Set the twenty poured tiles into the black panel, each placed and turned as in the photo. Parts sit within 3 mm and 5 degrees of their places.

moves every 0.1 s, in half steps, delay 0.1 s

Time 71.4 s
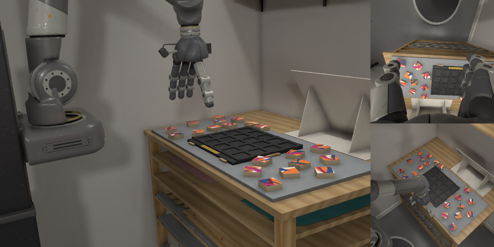C513 R504550550500600500456500590152t500408676i530590678m500590678r470590678e424432519

hold
B500500503
B500500512
B500500524
B500500535
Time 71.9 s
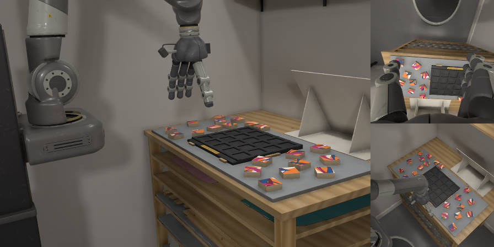C513 R503550554500600500452500588152t500408676i530590678m500590678r470590678e424432520

R499500502 B500500545
B500500555
B500500563
B500500568
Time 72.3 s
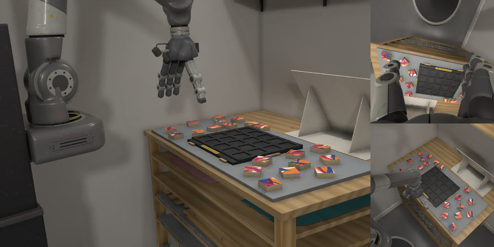C513 R495550568500600500441500580152t500408676i530590678m500590678r470590678e422432523

B500500572
B500500575
B500500575
B500500574
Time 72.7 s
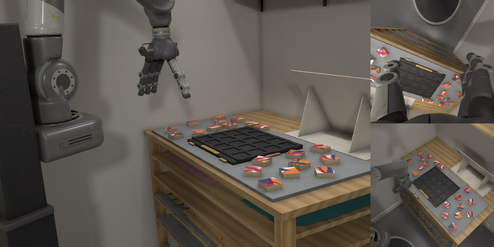C513 R476550591500600500422500563152t500408676i530590678m500590678r470590678e417432529

B500500571
B500500566
B500500560
B500500551
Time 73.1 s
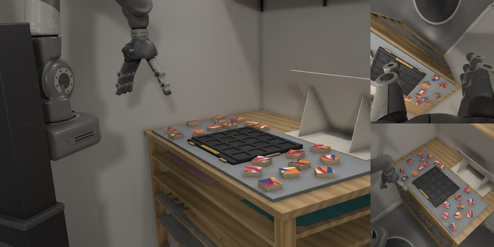C513 R457550605500600500411500545152t500408676i530590678m500590678r470590678e412432532

B500500542
B500500531
B500500520
R502500499
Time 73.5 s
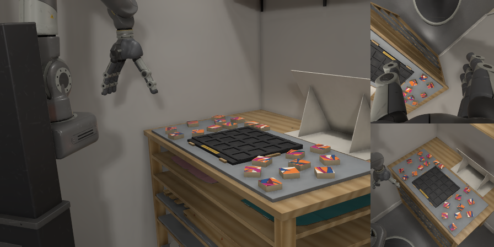C513 R447550611500600500407500536152t500408676i530590678m500590678r470590678e409432534

B506500497
R502500499 B518500486
B531499476
R505502505 B542499467
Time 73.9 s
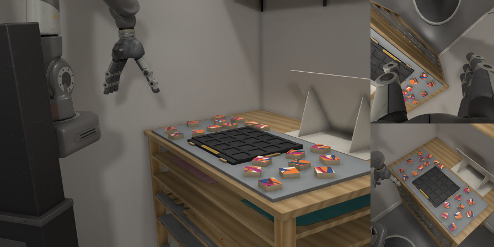C513 R452550614500600500408500538152t500408676i530590678m500590678r470590678e411432537

B551498462
B557498457
B559498455
B559497455
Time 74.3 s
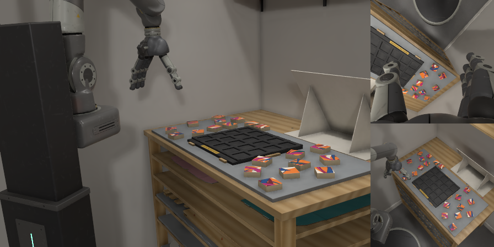C513 R478550630500600500414500551152t500408676i530590678m500590678r470590678e427432560

B556498457
B550498464
B540499469
B529499479
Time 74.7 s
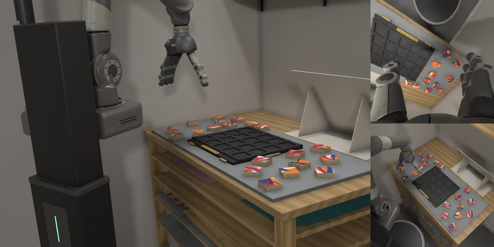C513 R501550640500600500421500561152t500408676i530590678m500590678r470590678e442432577

B516499488
R496498499
hold
hold
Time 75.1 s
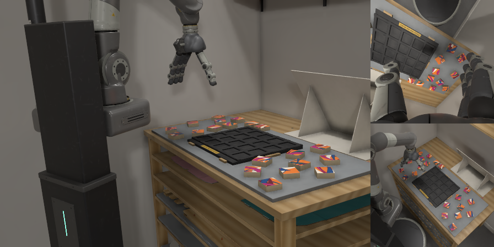C513 R505550642500600500422500562152t500408676i530590678m500590678r470590678e445432580

hold
hold
hold
R507498496500508500500t500503500i500497500m500497500r500497500 B500500500
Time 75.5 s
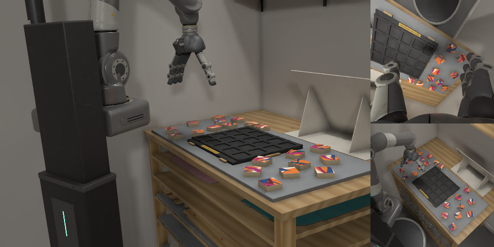C513 R505550642500600500422500562152t500408676i530590678m500590678r470590678e445432580

R519496495500518500500t500511500i500489500m500489500r500489500
R542492487499540502500t500511500i500488500m500488500r500488500
R565486479497562503500t500510499i500489499m500489499r500489499
R576484476497572503500t500508499i500490499m500490499r500490499
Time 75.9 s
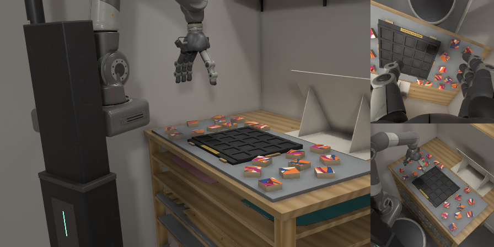C513 R514548639499600499444500583135t500419676i530578678m500578678r470578678e449433582

R576486476499574504500t500507500i500489500m500489500r500489500
R574486476499574504500t500506500i500488500m500488500r500488500
R574484476499572502500t500507500i500487500m500487500r500487500
R574484476501572502500t500508500i500488500m500488500r500488500
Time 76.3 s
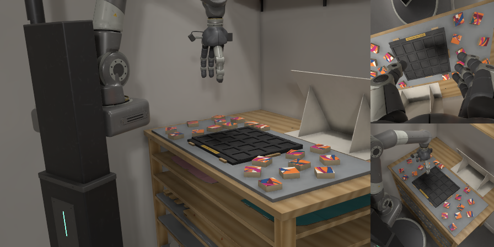C513 R531544633495600500499500600114t500426676i530564678m500564678r470564678e457435588

R574484474501574504500t500508499i500488500m500488500r500488500
R576484474501572504500t500509499i500488500m500488500r500488500
R576484476501572502500t500509499i500488500m500488500r500488500
R574484476502572501500t500510500i500488500m500488500r500488500
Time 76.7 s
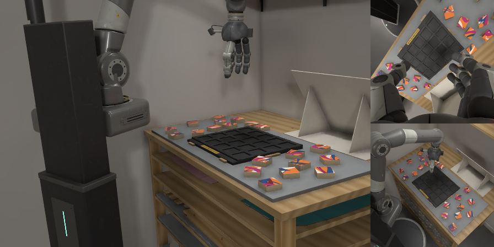C513 R548541628493600504554501584091t500436676i530550678m500550678r470550678e465438592

R574484474504572501500t500511500i500495500m500495500r500495500
R574486474502574501500t500512500i500495500m500495500r500495500
R574486474502574501500t500511500
R574484476504572501500t500512500
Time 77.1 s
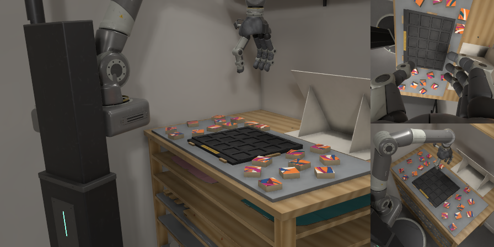C513 R564537622495599509591501541072t500447676i530543678m500543678r470543678e475443596

R572484475506572498500t500506500i500496500m500496500r500496500
R574484474504572499500t500502500i500499500m500499500r500499500
R572484475504572499500t500504500i500498500m500498500r500498500
R574486476503574497500t500513498i500494499m500494499r500494499e532526520
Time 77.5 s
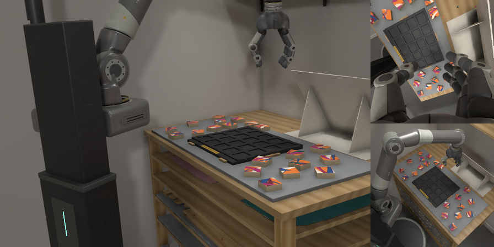C513 R579534617500599513600501492064t500453676i530541678m500541678r470541678e481447598

R572484475503574497500t500503500i500499500m500499500r500499500e533528522
R572484477505572497500i500502500m500502500r500502500e534530518
R574484476505572495500
R574484476503574495500
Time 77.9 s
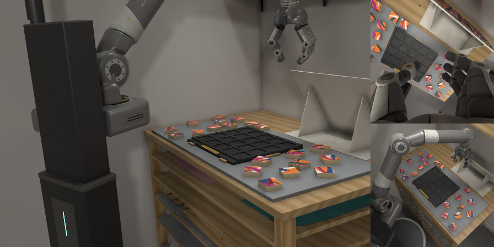C513 R596531612509599513579501439058t500458676i530539678m500539678r470539678e490454603

R569486480501570496500
R546492486501548496500
R525496491501524496500
R509496496501510498500
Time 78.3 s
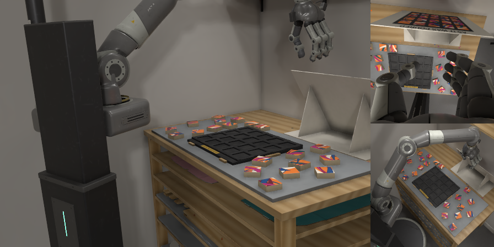C513 R609528607516598508544500410061t500457676i530541678m500541678r470541678e499463606

hold
hold
hold
R494504493
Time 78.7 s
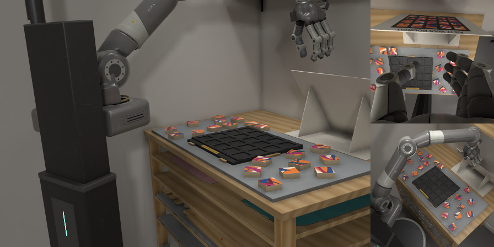C513 R609528607517598509543501410061t500457676i530541678m500541678r470541678e499463605

R490514484498502501500
R482530463497506503500
R471546446497510505500
R463560429497512505500
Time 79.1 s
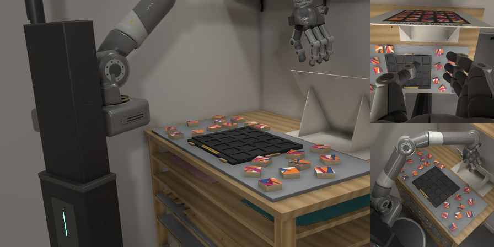C513 R605535600515599506539500408061t500457676i530541678m500541678r470541678e496460605

R458568420497512505500
R458570420497512505500
R458568420495514505500
R459566422495514505500
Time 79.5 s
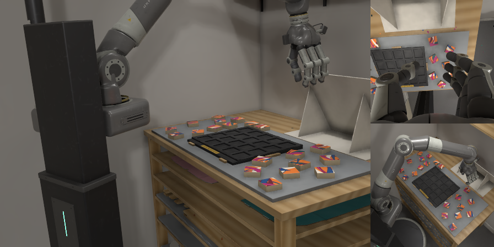C513 R596550582512599503530499405061t500457676i530541678m500541678r470541678e494458604

R459566422498514507500
R459568422498514507500
R458568420496512507500e517514493
R459568422495512505500e523518492
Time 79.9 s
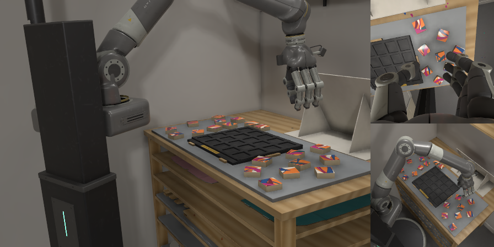C513 R587564566508600501521499402061t500457676i530541678m500541678r470541678e496458601

R459568422497512505500e526518487
R458566418498514507500
R458568418498514507500
R464570433499510504500
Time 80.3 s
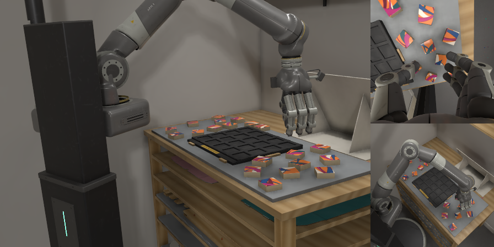C513 R577581546502600498510498401061t500457676i530541678m500541678r470541678e504464597

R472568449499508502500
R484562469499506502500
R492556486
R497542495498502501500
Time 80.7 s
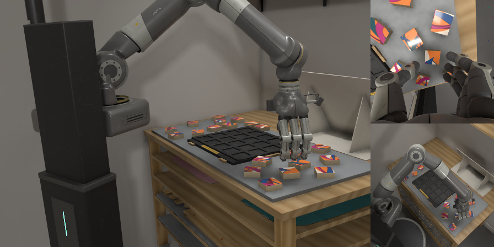C513 R572595538500600498506498400061t500457676i530541678m500541678r470541678e511470593

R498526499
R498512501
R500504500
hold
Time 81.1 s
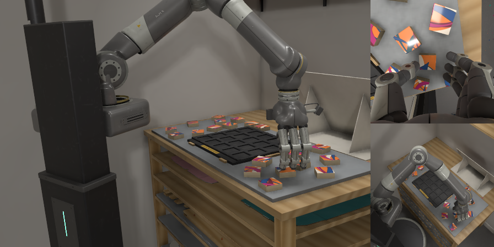C513 R572599538500600497505497400061t500457676i530541678m500541678r470541678e512472593

hold
hold
R495496505
R487496514
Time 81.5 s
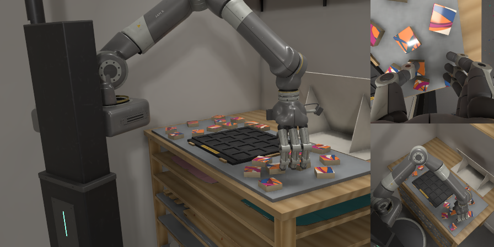C513 R572599538500600497505497400061t500457676i530541678m500541678r470541678e512472594

R471496531
R457498540
R464500534
R480500520
